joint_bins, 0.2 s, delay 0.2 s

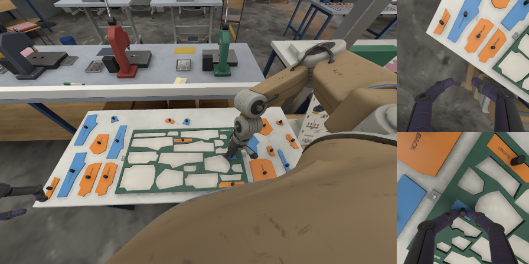R joints 81 48 -117 130 -66 -27 70, 232 -292 29, 0 1 -100, -13 99 1, 12, tips 0 -15 146, 0 13 146. L joints 122 55 -127 120 -72 10 -108, 330 364 183, 0 0 -100, 19 -98 0, 33, tips 0 25 146, 0 -25 147. Torso joints 567. Base. Head -28 56. Camera 80 -33 605, 49 -26 -83, -47 -88 0

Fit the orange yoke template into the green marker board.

141 141 131 140 119 139 123 70 128 129 128 128 128 128 128 128 128 128 128 128 128 67 128 128 128 128 128 128 128 128 128 128 128 128
